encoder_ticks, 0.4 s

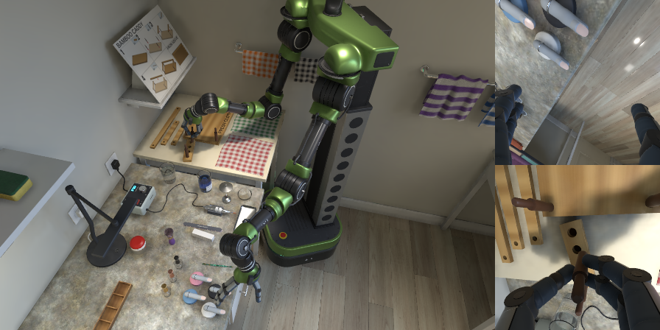R joints -15 11 108 -31 -77 -146, 599 -162 114, 18 -10 -98, -89 40 -20, 4, tips 0 -10 144, 12 14 146, -12 9 146. L joints 41 34 68 -28 -105 -40, 532 686 73, 33 34 -88, -94 6 -33, 126, tips 0 75 145, 12 -74 147, -12 -74 147. Torso joints 606. Base. Camera 603 1122 1219, -15 -67 -73, -98 22 0
1882,2174,3275,1696,1175,388,4,0,-10,144,12,14,146,-12,9,146,2514,2436,2824,1727,859,1587,126,0,75,145,12,-74,147,-12,-74,147,606,0,0,2048

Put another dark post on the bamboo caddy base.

1976,2157,3343,1654,1031,398,0,0,-2,141,12,4,143,-12,4,144,2514,2436,2824,1728,859,1587,126,0,75,145,12,-74,147,-12,-74,147,606,0,0,2048
